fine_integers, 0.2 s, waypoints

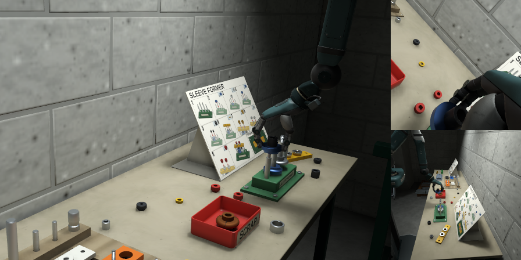R 451 0 174, 0 0 -100, 100 -4 0, 50, tips 16 14 124, 24 79 125, 6 80 125. Base. Camera 268 1162 555, 32 -90 -29, -93 -35 6
45117,45,17362,-22677,-21715,-62,5002,1582,1417,12417,2418,7884,12530,573,7954,12535,0,0,0

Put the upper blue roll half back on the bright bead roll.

45591,-3389,18754,-23523,-20817,74,3503,1751,4022,11846,2271,6478,12305,562,6557,12205,-3,0,1
